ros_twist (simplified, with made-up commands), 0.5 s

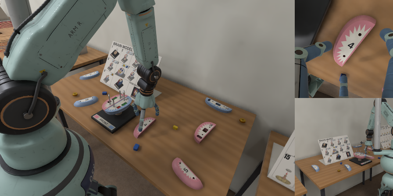R 301 257 66, -6 6 -100, 71 -70 -9, 110, tips 0 -33 147, 68 39 147, -68 39 147. Base. Camera 219 -323 598, 14 80 -58, 99 -14 4

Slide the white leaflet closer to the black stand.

twist: {linear: {x: 0.000, y: 0.000, z: 0.000}, angular: {x: 0.00, y: 0.00, z: 0.00}}
gripper: {position: 0.111}
thumb: {thumb_x: 0.000, thumb_y: 0.000, thumb_z: 0.000}
index: {index_x: 0.000, index_y: 0.000, index_z: 0.000}
middle: {middle_x: 0.000, middle_y: 0.000, middle_z: 0.000}
cmd_vel: {linear: {x: 0.050, y: 0.009}, angular: {z: 0.000}}
